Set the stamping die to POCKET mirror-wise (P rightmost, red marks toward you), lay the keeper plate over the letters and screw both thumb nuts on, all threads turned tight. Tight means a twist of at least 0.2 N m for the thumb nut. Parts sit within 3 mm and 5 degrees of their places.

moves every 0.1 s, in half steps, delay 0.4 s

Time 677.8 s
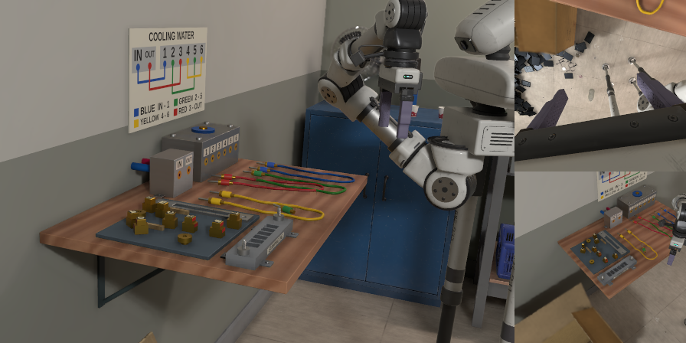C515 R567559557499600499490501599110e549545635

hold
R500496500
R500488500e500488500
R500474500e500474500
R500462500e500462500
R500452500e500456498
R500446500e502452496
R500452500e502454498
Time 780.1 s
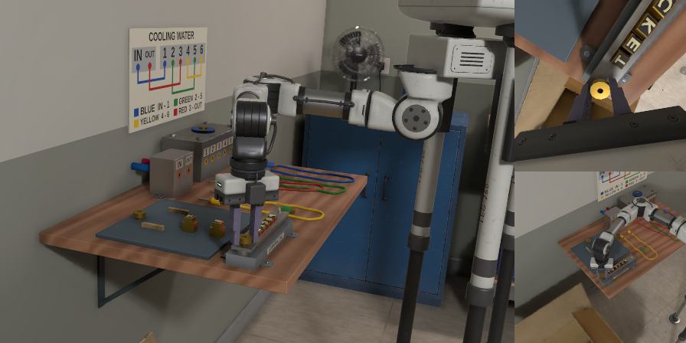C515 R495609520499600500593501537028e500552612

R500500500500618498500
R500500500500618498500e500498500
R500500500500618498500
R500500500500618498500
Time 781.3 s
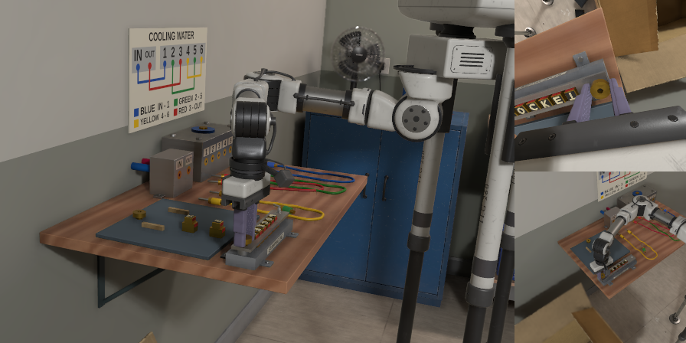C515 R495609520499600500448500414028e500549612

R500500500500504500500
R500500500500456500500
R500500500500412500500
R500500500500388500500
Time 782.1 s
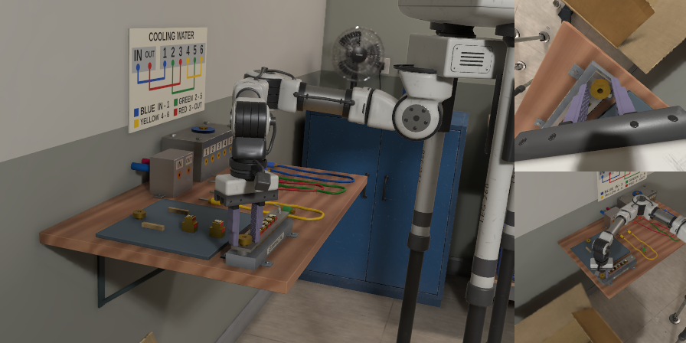C515 R495609520499600500421500439035e500549612

R500500500500382500500
R500500500500382500500
R500500500498382500500
R500500500498382500500
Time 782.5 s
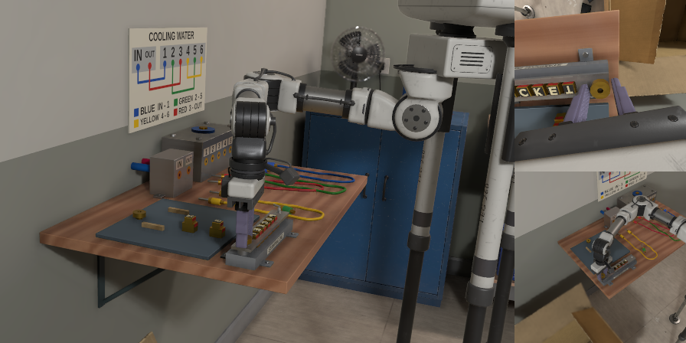C515 R495609520499600500491500400035e500550612

R498500500500382500500
R500500500500382500500
R500500500500382500500
R500500500500382500500e500510502
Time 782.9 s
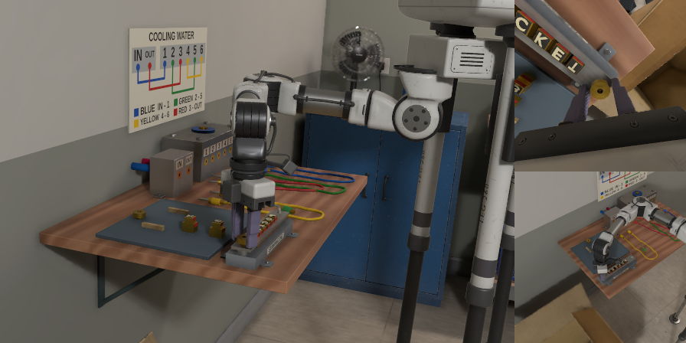C515 R495609520499600500568501426035e500551612

R500500500500382500500
R500500500500382500500
R500500500500382500500
R500500500500382500500
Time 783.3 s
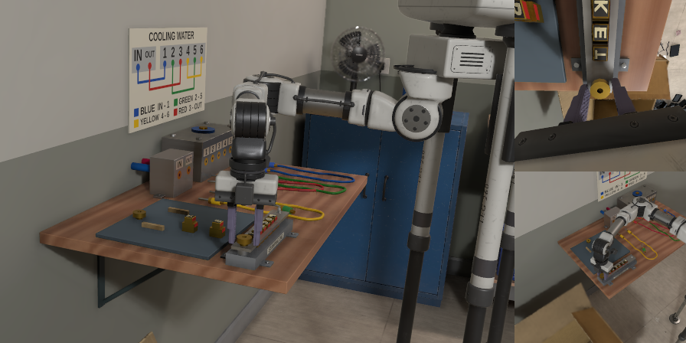C515 R495609520499600500600501500035e500551612

R500500500500382500500
R500500500500382500500
R500500500500382500500
R500500500500382500500e500510500
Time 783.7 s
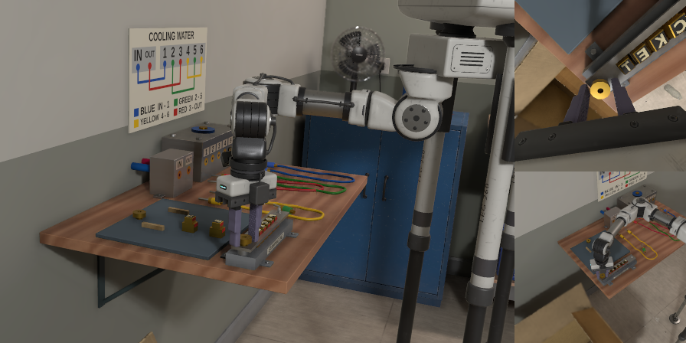C515 R495609520499600500567500574035e500553612

R500500500500384500500
R500500500500384498500
R500498500500388500500
R500500500500412500500
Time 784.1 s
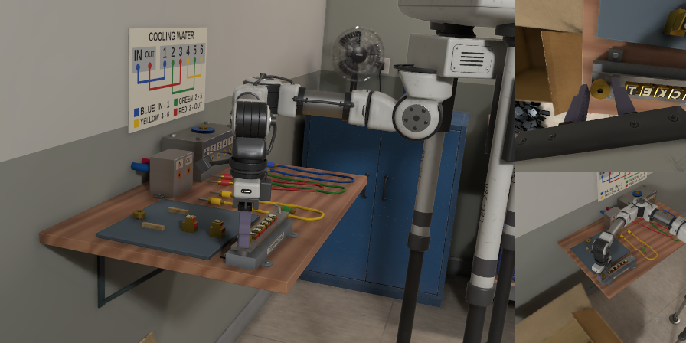C515 R495609520499600500491500600035e500553612

R500500500500442500490
R500500500500470500500
hold
R500500500500498500500
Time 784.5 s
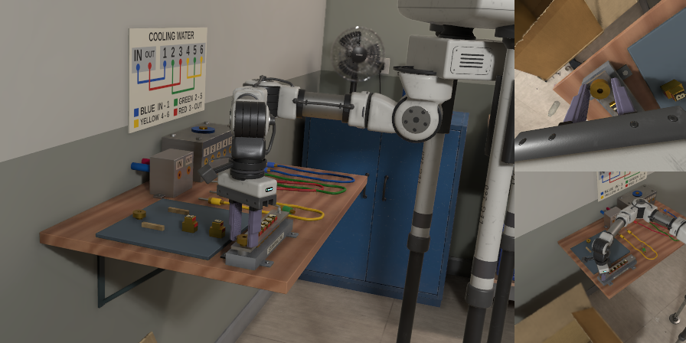C515 R495609520499600500421500562035e500554612

hold
hold
R500500500500500500495
hold
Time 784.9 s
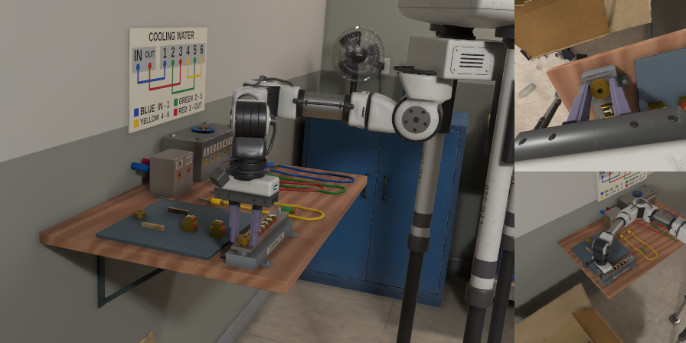C515 R495609520499600500407500538029e500554612

hold
R500500500500546500500
R500500500500592500500
R500500500500616500500
R500500500500618500500e500502500
R500500500500618500500
R500500500500618500500
R500500500500618500500
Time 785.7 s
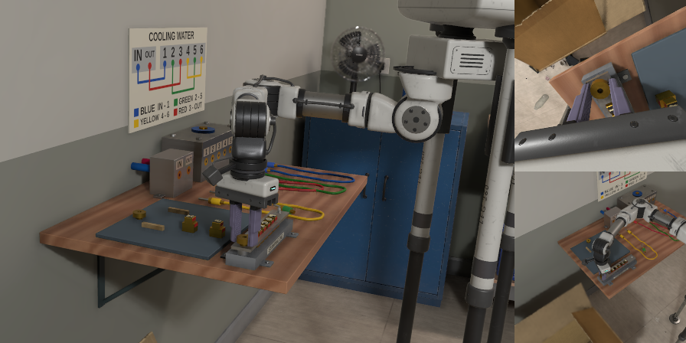C515 R495609520499600500423500564029e500553612

R500500500500618500500e500500500
R500500500500618500500
R500500500500618500500
R500500500500618500500
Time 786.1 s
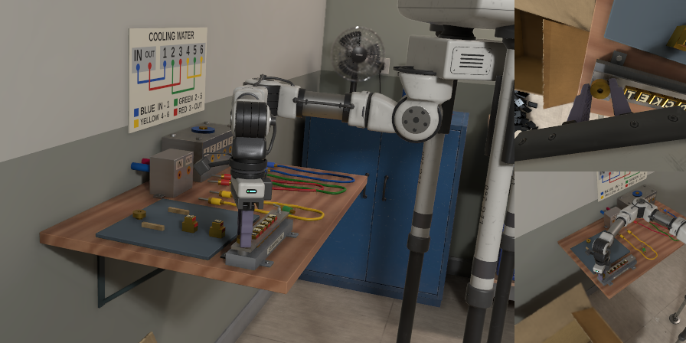C515 R495609520499600500495500600029e500553612

R500500500500618500500e498502498
R500500500500618500500
R500500500500618500500
R500502500500618498500
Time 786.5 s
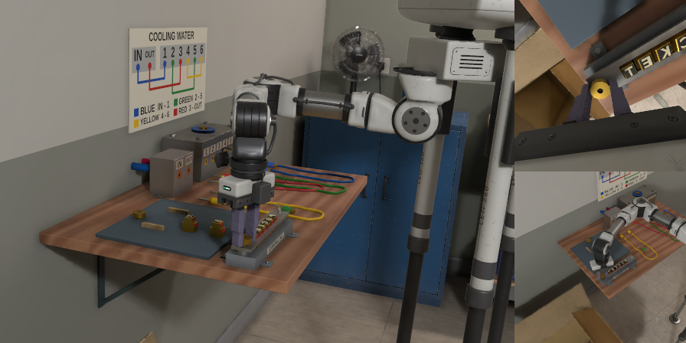C515 R495609520499600500570501571029e500553612

R500502500500618500500
R500502500500618500500
R500502500500618500500
R500502500500618500500
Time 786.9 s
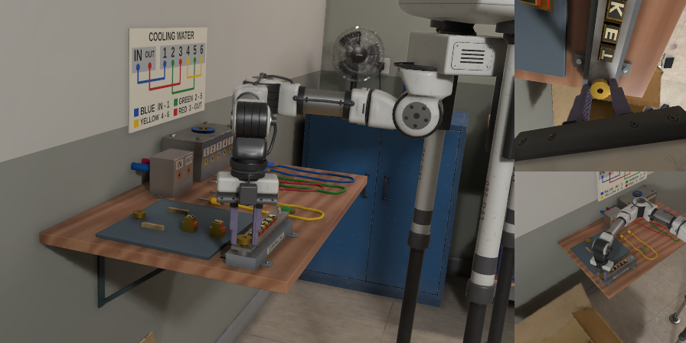C515 R495609520499600500600501496029e500552612

R500502500500618500500e500500498
R500502500500618500500
R500502500500618500500
R500502500500618500500e500498500
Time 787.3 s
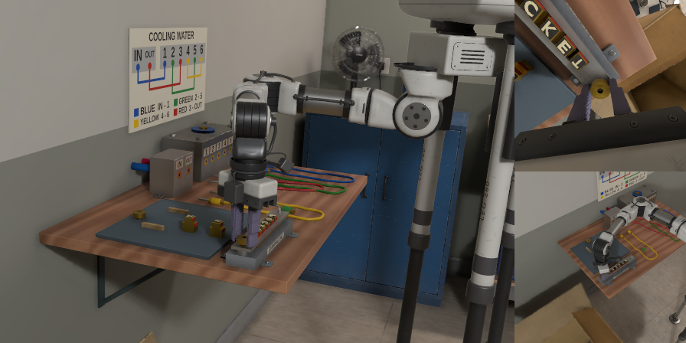C515 R495609520499600500565501424029e500551612

R500502500500618500500
R500502500500618500500
R500502500500614500500
R500502500500588500500e500500500
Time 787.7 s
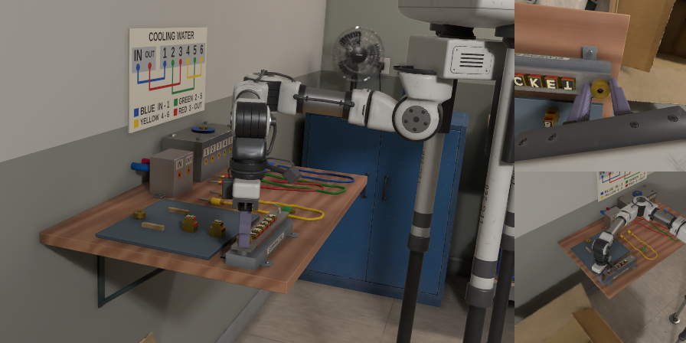C515 R495610520499600500487500401029e500550612

R500502500500556500510
R500500500500496500507
hold
hold
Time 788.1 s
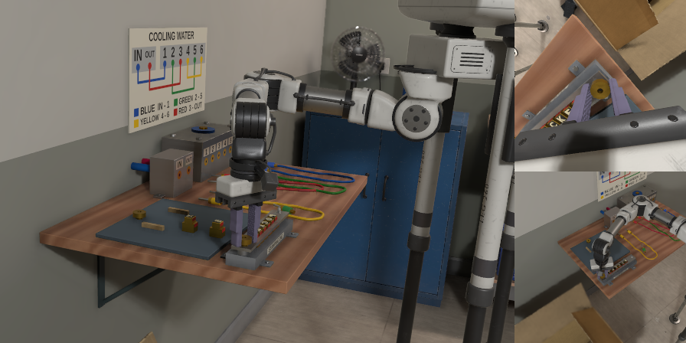C515 R495610520499600500419500442029e500549612

hold
hold
hold
R500500500500492500500
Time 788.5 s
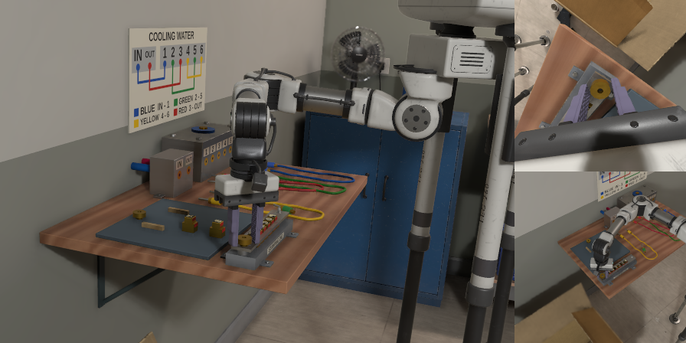C515 R495610520499600500412499452039e500549612

R500500500500456500500
R500500500500414500500
R500500500500392500500
R500500500500394500500
R500500500500430500500
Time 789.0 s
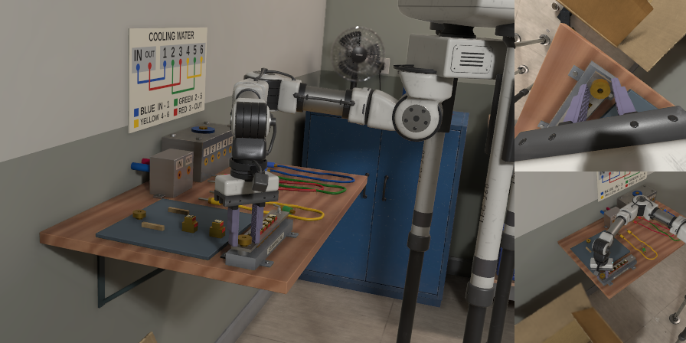C515 R495610520499600500413500450036e500549612

hold
hold
R500500500500500500489
hold
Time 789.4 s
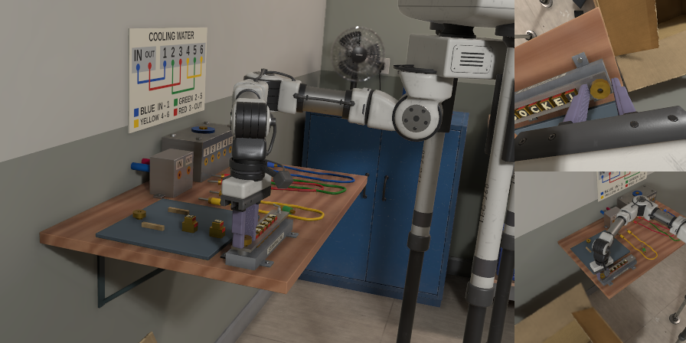C515 R495610520499600500462500408036e500550612

hold
hold
R500500500500506500500
R500500500500532500500
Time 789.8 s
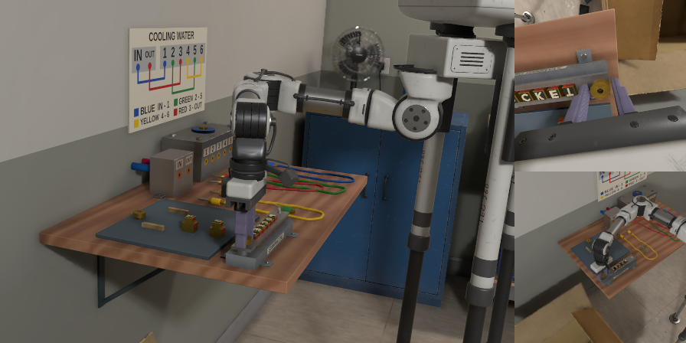C515 R495610520499600500474500403036e500550611

R500500500500556500495
R500500500500546500500
hold
R500500500500504500500
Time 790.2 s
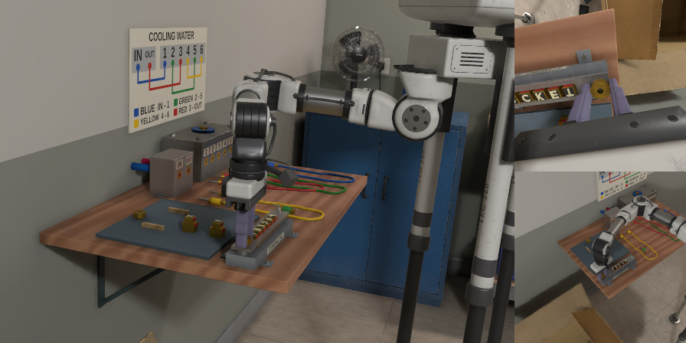C515 R495610520499600500471500404029e500550611

hold
R500500500500504500500
R500500500500514500500
R500500500500524500500
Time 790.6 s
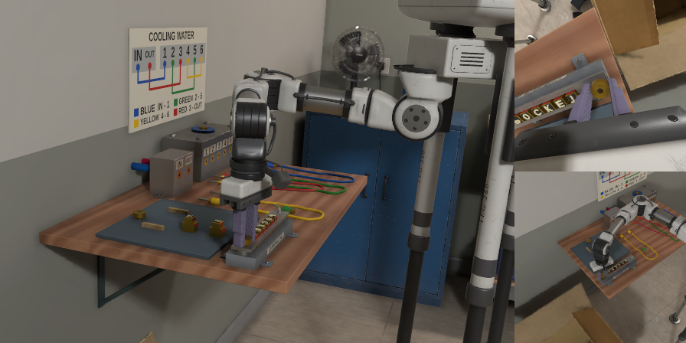C515 R495610520499600500449500414027e500549612

R500500500500522500500
hold
hold
hold
R500500500500502500515
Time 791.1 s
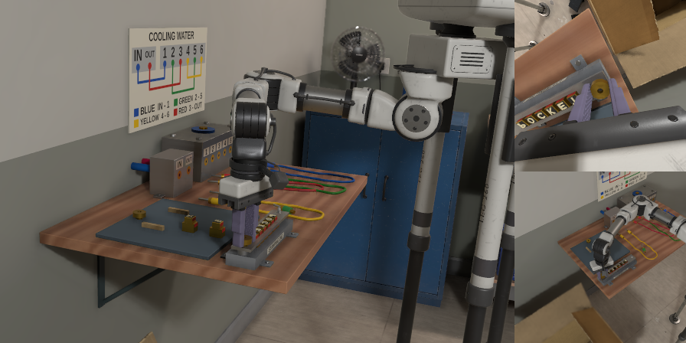C515 R495610520499600500441500419027e500549612

hold
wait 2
R500500500500502500500
hold
R500496500
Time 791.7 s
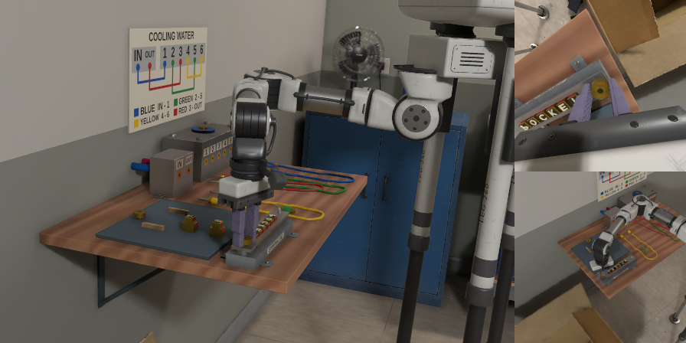C515 R495610520499600500439500420030e500549612

R500490500
R500480500
R498472500
R493472505500492500500
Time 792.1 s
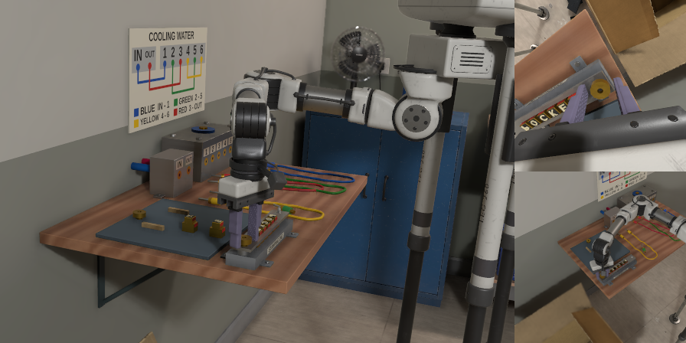C515 R495610520499600500438500421042e500549612

R486480512500482500500
R471490525500466500500
R452496540500444500500
R435500558500422500500e511516544
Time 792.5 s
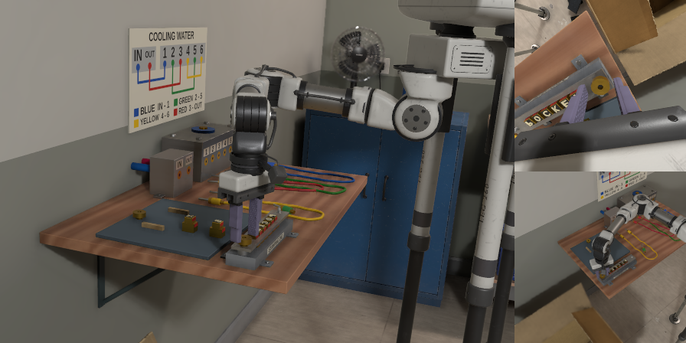C515 R495606520499600500438500421042e500547612

R419500571500404500500e513520551
R411500578500392500500
R409500580500388500500
R409500580500388500500
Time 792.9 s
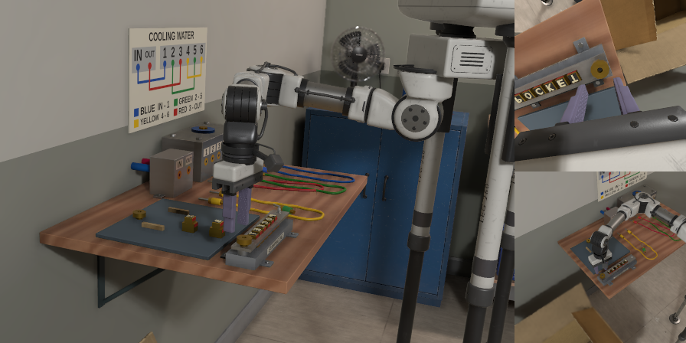C515 R489603524499600500459500409042e501546616

R409500580500388500500
R409500580500390502500
R409500578500390502500
R411500578500392502500
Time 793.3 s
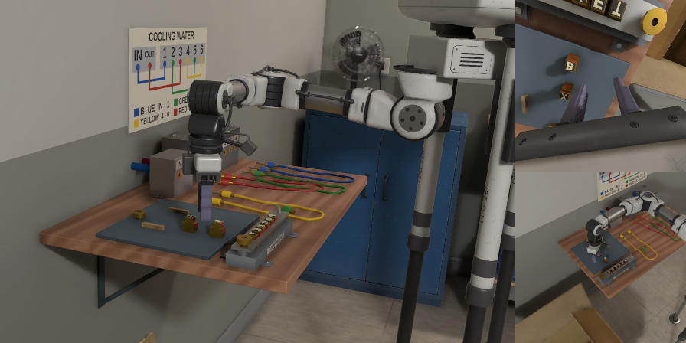C515 R472603539500600500529500404042e504550625

R419502571500398500500
R428504563500412500500
R445508545500432502500
R464514530500454502500
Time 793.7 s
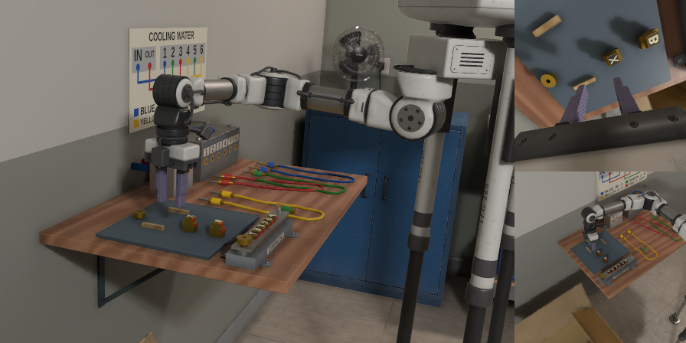C515 R453603556500600500587500451042e506551630

R481520515502476502500
R491522507502490500500
R498520500
R500514500
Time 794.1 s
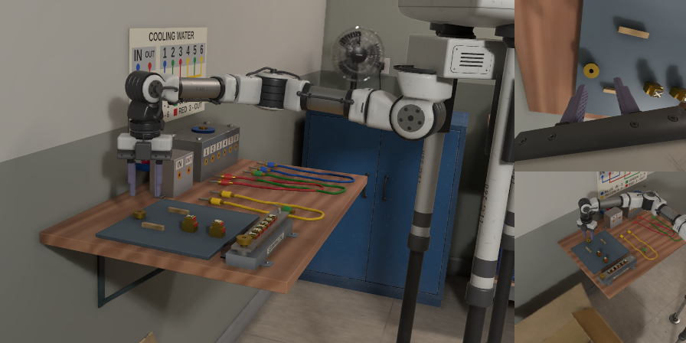C515 R438604568500600500599500511042e506551630

hold
hold
hold
R500510500
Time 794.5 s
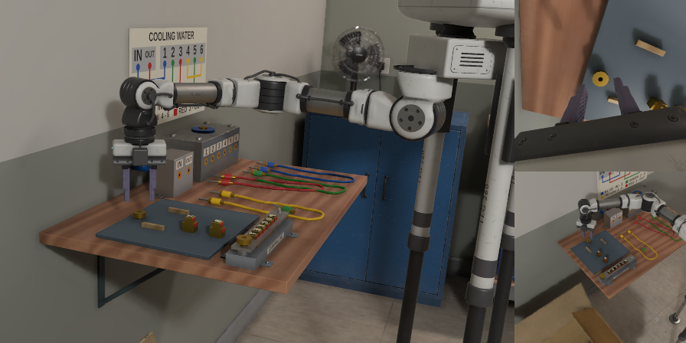C515 R436608570500600501597500522042e506553629

R500522500
R502528500498502500500
R502524500
R500520500
R500516498
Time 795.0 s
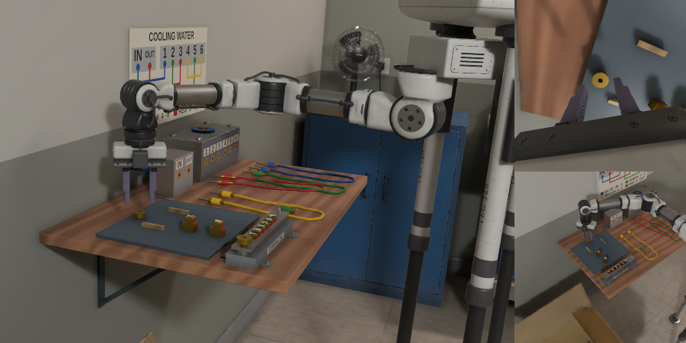C515 R436609570500600501598500522042e506554630

R500514498
R500510500500500502483
hold
hold
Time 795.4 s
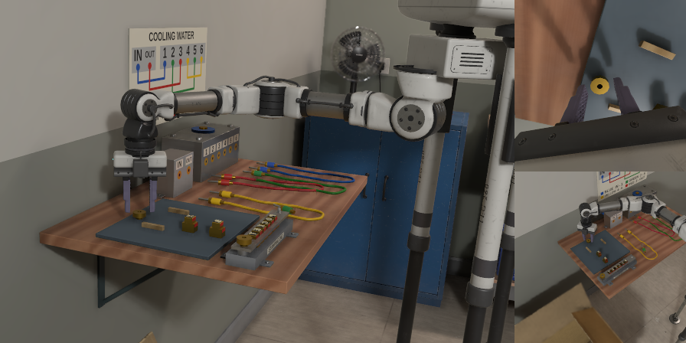C515 R436614571500600500598500521042e506556630

hold
R500498500
R500484500
R500466500500500500496
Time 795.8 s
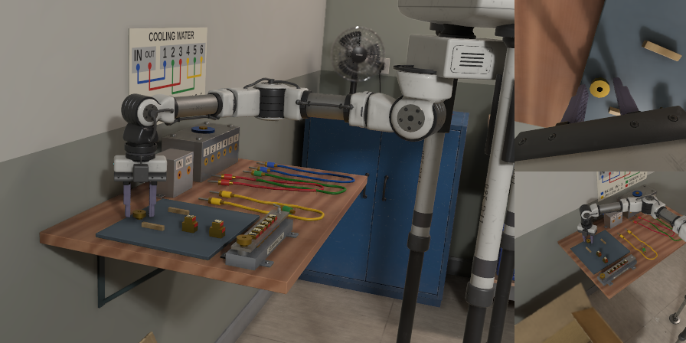C515 R436617570499600500598501521033e506557631

R500446500
R502438500
R506448499500494498500
R516464501502486498500
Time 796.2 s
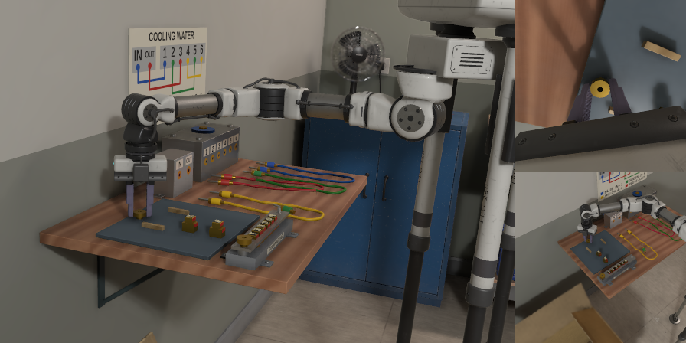C515 R436616570499600500598501521028e506557631

R535484500500466500500
R557494500500446500500
R583500500500424500500
R602500499500408500500e536508561
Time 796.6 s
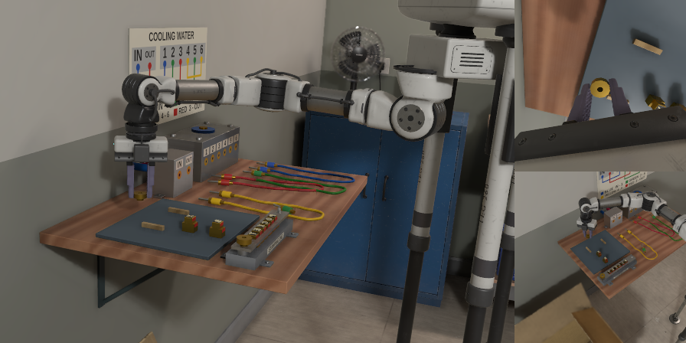C515 R436605570499600500597501522028e506551631

R615500502500396498500e538516561
R622500501500388498500e539514558
R622498499500386498500
R624502499500386498500
